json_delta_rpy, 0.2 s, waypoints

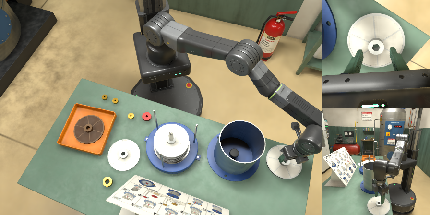R 708 410 60, 0 0 -100, 0 100 0, 56. Base. Camera 917 -111 1170, -45 4 -89, 20 98 -6

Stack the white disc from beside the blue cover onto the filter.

{"arm": {"position": {"x": 0.3, "y": 0.3, "z": -25.3}}, "base": {"forward": 0.1, "left": -0.1, "turn_left": 0.0}}
